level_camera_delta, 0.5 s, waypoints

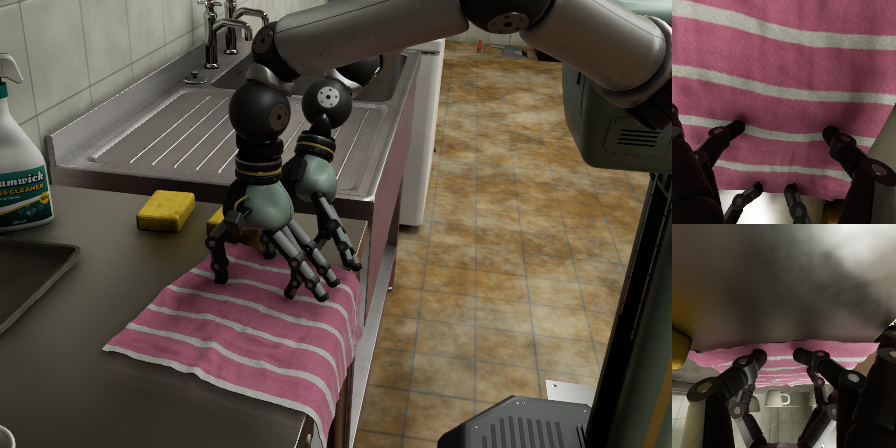R -50 509 913, -21 81 -55, 94 2 -33, 27, tips 0 -27 144, 23 99 133, 0 17 143, -23 97 134. L -89 507 832, -2 100 -9, -95 1 31, 84, tips 0 52 145, 23 -102 129, 0 -50 146, -23 -102 129. Camera 529, 2 45 89, 100 -4 0

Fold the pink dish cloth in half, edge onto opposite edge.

R498502498500500499524t500492502i500504496m500516504r500506495 L498502500500500499501t500501500m500499501
